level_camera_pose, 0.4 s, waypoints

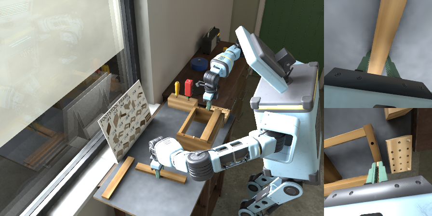R 246 1095 1371, 0 100 0, 45 1 89, 6. L -53 1217 980, 1 100 0, -37 0 -93, 41. Base. Camera 2078, -2 62 78, 100 4 0
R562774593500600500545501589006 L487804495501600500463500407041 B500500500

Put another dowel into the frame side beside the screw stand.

R562778593500600499544501590000 L487804495501600499464500407032
